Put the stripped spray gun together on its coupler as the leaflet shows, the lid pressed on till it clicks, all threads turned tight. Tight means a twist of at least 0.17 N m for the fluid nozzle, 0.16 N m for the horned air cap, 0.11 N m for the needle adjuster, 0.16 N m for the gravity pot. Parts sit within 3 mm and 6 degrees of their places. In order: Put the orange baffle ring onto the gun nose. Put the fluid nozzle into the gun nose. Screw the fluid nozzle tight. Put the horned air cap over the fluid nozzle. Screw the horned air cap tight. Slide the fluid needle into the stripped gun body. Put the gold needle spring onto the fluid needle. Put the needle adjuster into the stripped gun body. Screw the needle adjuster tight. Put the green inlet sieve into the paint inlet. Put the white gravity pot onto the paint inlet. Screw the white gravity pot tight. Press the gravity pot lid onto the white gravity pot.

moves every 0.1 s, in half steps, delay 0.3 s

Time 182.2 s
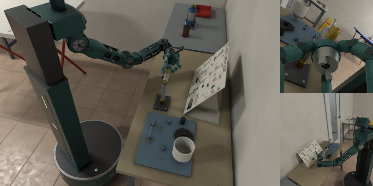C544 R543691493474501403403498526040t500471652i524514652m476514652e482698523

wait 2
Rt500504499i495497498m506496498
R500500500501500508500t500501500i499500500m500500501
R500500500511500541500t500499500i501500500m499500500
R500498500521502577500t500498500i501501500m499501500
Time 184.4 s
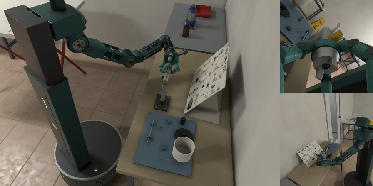C544 R543691493474500403410463524040t500471652i524514652m476514652e484696524

R500500500510500536500t500499500i501501500
R500500500520500579500t500498500i502501500m499501500
R500498500527500598500t500498500
R500500500528500603500m499501500
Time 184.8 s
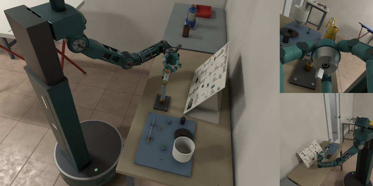C544 R543691493475500403403507525042t500470652i525514652m475515652e482699523

R500500500528500603500i501501500m499501500
R502500500526500594500t500501501i499499501m502499500
R502498500517500560500t500503501i497498501m504498500
Rt500504500i496498500
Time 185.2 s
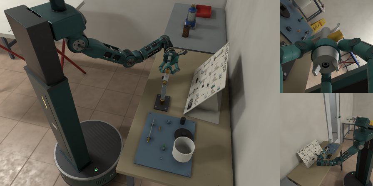C544 R543691493475500403419446521046t500468652i527515652m473515652e485695524

Rt500502500i499499500m501500500
R498500498498502489500t500503499i495497498m505497498
R500500498489502457500t500506497i491495496m509495496
R500500500479500423500t500509497i488493495m512493495
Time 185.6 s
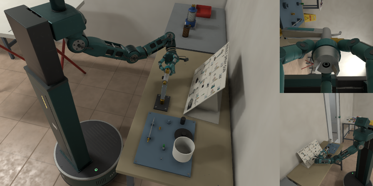C544 R543691493476500403451414513043t500470653i525515653m475515653e490688524

R498500500473500404500i489494496
R500500500472500399500m511494496
R500500500472500399500
R500500500473498406500t500506498i492496497m508495497
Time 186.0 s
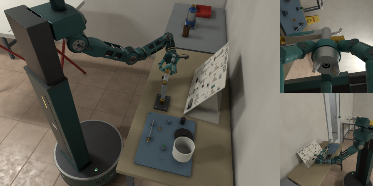C544 R543691493474500403430431519040t500471652i524514652m476514652e487692524

R500500500481498440500t500502499i497498499m503498499
R500500500493498482500t500499500i501500500m499500500
R500500500510500536500t500498500i501501500
R500500500521500577500t500498500i502501500m499501500
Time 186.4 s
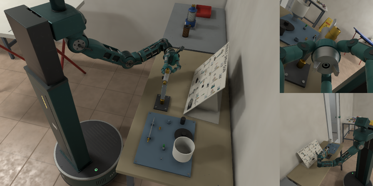C544 R543691493474501403404489526040t500471652i524514652m476514652e482698523

R500498500527500598500t500498500i502501500m498501500
R500500500528500603500t500498500
R500500500528500603500t500499500i502501500m498501500
R500500500527500594500t500502500i498499500m502499500
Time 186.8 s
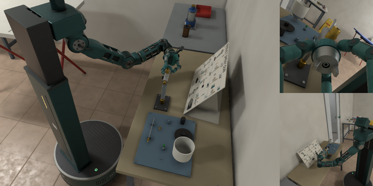C544 R543691493475500403404490525044t500469652i526515652m474515652e483698523

R500498500517502560500t500504500i496498500m504498500
Rt500504500
Rt500501500i497498500m503498500
R500500500499500492500t500502499i496498498m504498498
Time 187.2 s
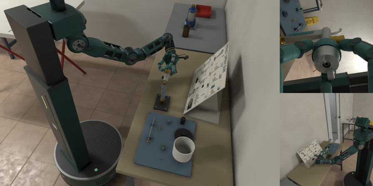C544 R543691493475499403436425517048t500467652i528516652m472516652e488690524

R500500498489500457500t500506498i492495497m508496497
R500500500479500423500t500509497i489494495m511494495
R500500500473500404500
R500500500472500399500i490494496
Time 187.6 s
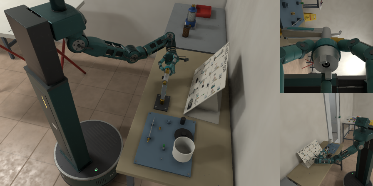C544 R543691493475500403449415513042t500470652i525514653m475514653e490688524

R500500500470498397500m510494496
R500500500473498406500t500505498i493496497m508496497
R500500500483498440500t500502499i498499499m503498499
R500500500495500483500t500499500i501500500m499500500
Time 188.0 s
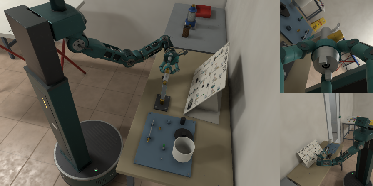C544 R543691493474500403410463524040t500471652i524514652m476514652e484696524

R500500500510500536500t500499500i501501500
R500498500520500579500t500498500i501501500m499501500
R500498500527500598500t500498500i502501500m498501500
R500500500528500603500
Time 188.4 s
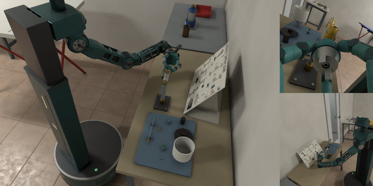C544 R543691493475500403403507525042t500470652i525514652m475514652e482699523

R500500500528500603500m498501500
R502500500527500594500t500502500i498499500m502499500
R502498500517500560500t500504500i497498500m504498500
hold
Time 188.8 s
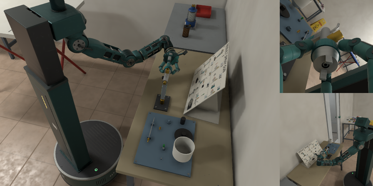C544 R543691493475499403418446522046t500468652i527516652m473516652e485695524

Rt500504500i497498500m499500500
R498500500498502491500t500501500m503498499
R498500500489502457500t500505498i493496497m508496497
R498500500480500421500t500508497i490494495m512493495
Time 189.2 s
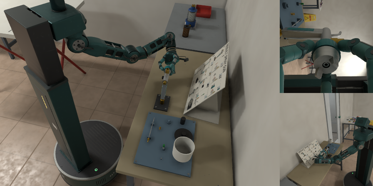C544 R543691493476499403451414513043t500470652i525515652m474515653e490688524

R498500500473500402500i490494496m511494496
R500500500472500399500
R500500500472500397500
R500500500473498406500
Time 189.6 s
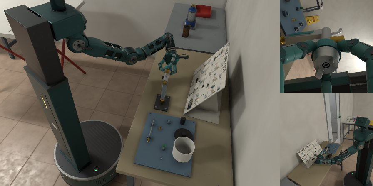C544 R543691493474500403429432519040t500471652i524514652m475514652e487692524

R500500500481498440500
R500500500492498476500
hold
hold
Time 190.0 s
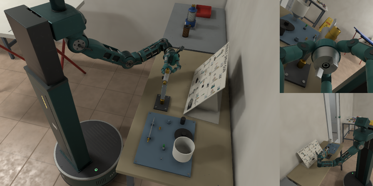C544 R543691493474501403403498526040t500471652i524514652m476514652e482698523

Rt500505498i493496497m508496497
R500500500501500508500t500502499i498499499m503498499
R500500500511502541500t500499500i501500500m499500500
R500498500521502577500t500499500m499501500
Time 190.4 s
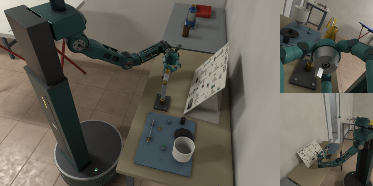C544 R543691493475500403404509525040t500471652i524514652m476514652e482699523

R500498500527500598500t500498500i501501500m498501500
R500500500528498603500t500498500i502501500
R500500500528500601500m499501500
R500500500526500594500t500502500i499499500m502499500
